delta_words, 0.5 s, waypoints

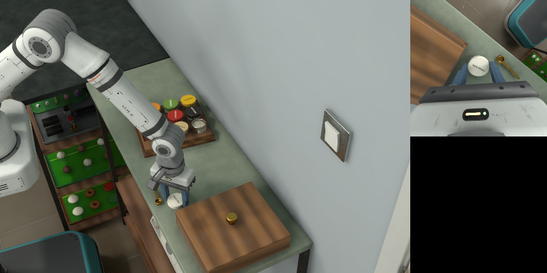R -126 1141 965, 1 100 0, -91 1 41, 49. Base. Camera 1186, -3 68 73, 100 4 0

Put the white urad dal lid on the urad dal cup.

R right 14 up 68 away 68 tipaway 3 cw 1 tipright 1 close 12
